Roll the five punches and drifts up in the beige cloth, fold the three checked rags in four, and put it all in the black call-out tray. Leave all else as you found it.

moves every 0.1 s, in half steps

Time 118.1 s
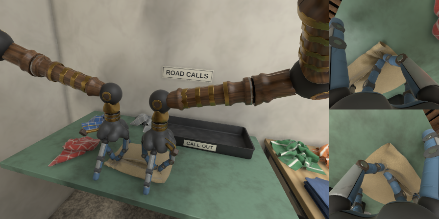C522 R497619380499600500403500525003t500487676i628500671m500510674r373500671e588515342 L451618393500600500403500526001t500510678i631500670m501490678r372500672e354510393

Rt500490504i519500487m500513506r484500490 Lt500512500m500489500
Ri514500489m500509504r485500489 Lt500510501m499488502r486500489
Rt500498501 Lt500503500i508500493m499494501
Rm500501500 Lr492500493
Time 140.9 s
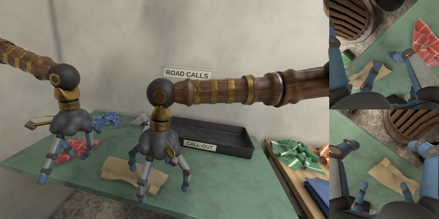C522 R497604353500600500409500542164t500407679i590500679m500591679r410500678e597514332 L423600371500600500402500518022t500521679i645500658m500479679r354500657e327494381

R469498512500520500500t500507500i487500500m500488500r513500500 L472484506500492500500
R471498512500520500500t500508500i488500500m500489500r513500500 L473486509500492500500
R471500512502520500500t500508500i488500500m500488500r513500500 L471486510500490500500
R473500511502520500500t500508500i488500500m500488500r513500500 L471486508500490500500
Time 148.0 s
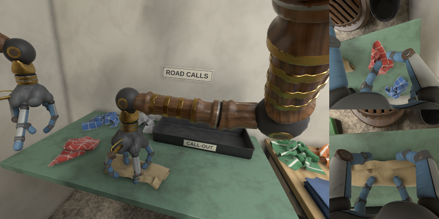C522 R472616372501600500453500588089t500445679i555500678m500554679r445501679e569539336 L382585386500600500404500473022t500521679i645500658m500479679r354500657e298466349

hold
Rr496501501
hold
R502494500m499503501
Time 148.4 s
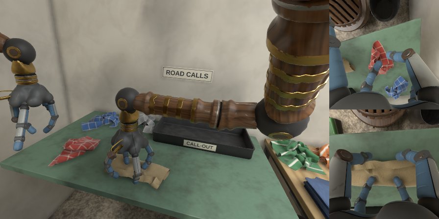C522 R472616372501600500453500588090t500445679i555500678m499555679r445501679e569539336 L382585386500600500404500473022t500521679i645500658m500479679r354500657e298466349

R504482502500498502500
R504474504498490502500t500495500i505500500m499507501r492501501
R504472504498482502500t500490500i511500500m501509500r489500500
R502478504500474502500t500485500i516500500m501513499r487499499
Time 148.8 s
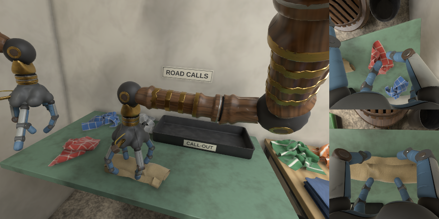C522 R473612374500600500447500585101t500441679i558500678m499561680r438501680e571536338 L382585386500600500404500473022t500521679i645500658m500479679r354500657e298465349

R502486504500470500500t500483500i518500500m501515499r485499499
R502494502500468500500t500487500i514500500m501512499r489499499
R502496502500468500500m501508500
R502496502500468500500t500497500
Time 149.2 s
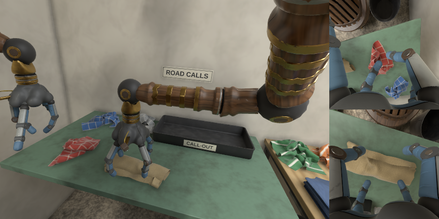C522 R473610375500600500426500567133t500424679i576500679m500576679r423500679e572531343 L382585386500600500404500473022t500521679i645500658m500479679r354500657e298465349

R502494502500468502500e505472524
R502494504500470502500
R504496506500470500500
R504496506500468500500
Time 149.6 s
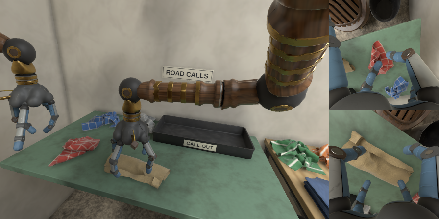C522 R473609376500600499412500548134t500423679i577500679m500577679r423500679e573525347 L382585386500600500404500473022t500521679i645500658m500479679r354500657e298466349

R504496506500468500500
R502496506500468500500
R504496508502468500500
R506496508502470500500
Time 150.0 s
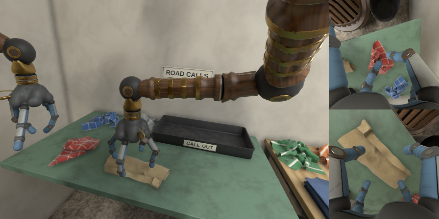C522 R474609378500600500403500524134t500423679i577500679m500577679r423500679e573520351 L382585386500600500404500473022t500521679i645500658m500479679r354500657e298465349

R504496508500470502500
R504494508500468502500e499468522
R503494510500468500500e497470522
R503496510500470500500e495476518
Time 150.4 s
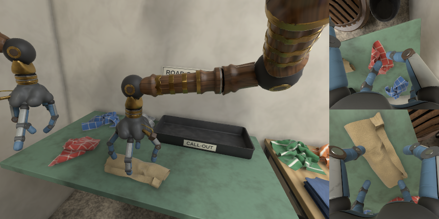C522 R474608381499600500400499500134t500423679i577500679m500577679r423500679e573514356 L382585386500600500404500473022t500521679i645500658m500479679r354500657e298465349

R503496510500470500500
R503496510500468500500
R504496508500468500500
R505496510502468500500
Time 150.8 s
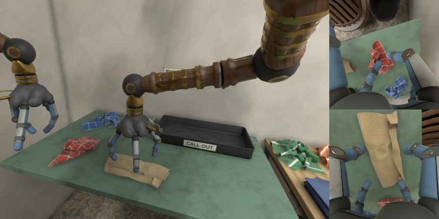C522 R475607384500600500403500475134t500423679i577500679m500577679r423500679e572509359 L382585386500600500404500473022t500521679i645500658m500479679r354500657e298465349

R505496510500470502500
R503496510500472500500
R504496508500478500500
R502498502500486500500
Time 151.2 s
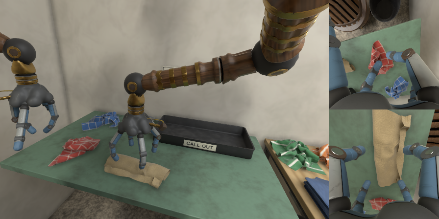C522 R475607386500600499410499457134t500423679i577500679m500577679r423500679e572505361 L382585386500600500404500473022t500521679i645500658m500479679r354500657e298465349

hold
R502498498
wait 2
R500504498t500504500i495500500m500496500r505500500
R500508500t500505500m500495500
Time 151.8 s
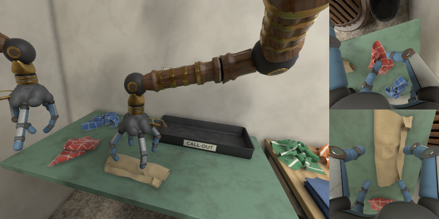C522 R475607386500600499410499456134t500424679i577500679m500577679r423500679e572505362 L382585386500600500404500473022t500521679i645500658m500479679r354500657e298465349

R500514502502500500500t500505500i495500500r505500500
R502520502t500501500m500498500
R502524500t500505500i491500500m500492500r509500500e492506502
R500524498500498500500t500502500i497500500m500497500r503500500
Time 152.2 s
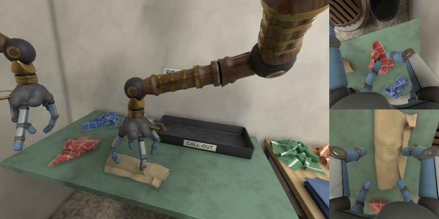C522 R475612387500600500410500456124t500428679i571500679m500572679r429500679e570506361 L382585386500600500404500473022t500521679i645500658m500479679r354500657e298465349

R500522498t500507499i490500499m500490499r510500499
R500522498t500499500i503500500m500502500r497500500
R502522498
R502522498
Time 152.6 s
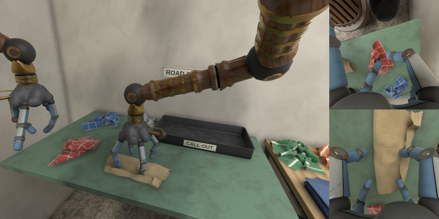C522 R475617387500600500411500455118t500431679i568500678m500568679r432500679e569509361 L382585386500600500404500473022t500521679i645500658m500479679r354500657e298465349

R502516498
R500510498
R502504498
R502502498502500500500
